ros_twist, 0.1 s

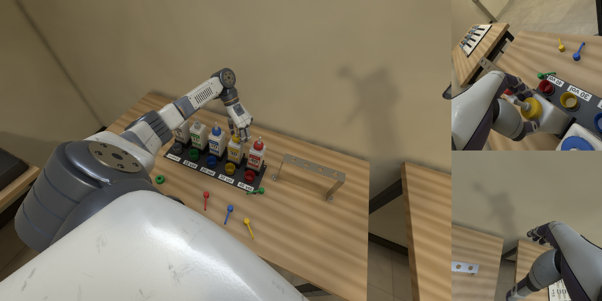R 626 -26 572, 0 0 -100, 100 0 0, 96, tips 15 -12 123, 21 106 124, 4 106 125, -13 107 122, -28 104 102. L 519 385 181, 0 -2 -100, 12 99 -2, 40, tips 15 -20 124, 24 -73 125, 6 -75 125, -10 -42 56, -22 -41 51. Base. Head 44 52. Camera 105 51 774, 44 43 -79, 69 -72 0

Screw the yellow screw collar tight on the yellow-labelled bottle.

right_twist: {linear: {x: 0.000, y: 0.000, z: 0.000}, angular: {x: 0.00, y: 0.00, z: 0.00}}
right_gripper: {position: 0.096}
right_thumb: {thumb_x: 0.000, thumb_y: 0.000, thumb_z: 0.000}
right_index: {index_x: 0.000, index_y: 0.000, index_z: 0.000}
right_middle: {middle_x: 0.000, middle_y: 0.000, middle_z: 0.000}
right_ring: {ring_x: 0.000, ring_y: 0.000, ring_z: 0.000}
right_little: {little_x: 0.000, little_y: 0.000, little_z: 0.000}
left_twist: {linear: {x: -0.001, y: -0.009, z: -0.007}, angular: {x: 0.02, y: 0.02, z: 2.08}}
left_gripper: {position: 0.041}
left_thumb: {thumb_x: 0.000, thumb_y: 0.000, thumb_z: 0.000}
left_index: {index_x: -0.002, index_y: -0.012, index_z: -0.001}
left_middle: {middle_x: 0.000, middle_y: 0.000, middle_z: 0.000}
left_ring: {ring_x: 0.000, ring_y: 0.000, ring_z: 0.020}
left_little: {little_x: -0.007, little_y: -0.009, little_z: 0.022}
cmd_vel: {linear: {x: 0.000, y: 0.000}, angular: {z: 0.00}}
head: {pan: 0.00, tilt: 0.00}
